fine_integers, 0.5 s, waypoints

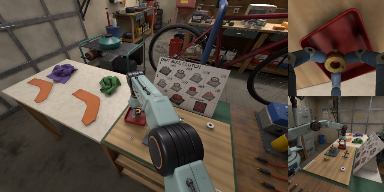R 370 573 47, 1 1 -100, -80 59 0, 35, tips 0 -27 132, 21 12 132, -21 13 132. Base. Camera 41 261 615, 57 45 -69, 62 -78 0
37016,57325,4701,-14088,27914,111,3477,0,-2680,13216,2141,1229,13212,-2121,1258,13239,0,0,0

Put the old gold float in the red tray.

36982,57381,2168,-14090,27911,114,2017,0,-2431,13138,1663,947,12979,-1721,858,13039,1,1,0
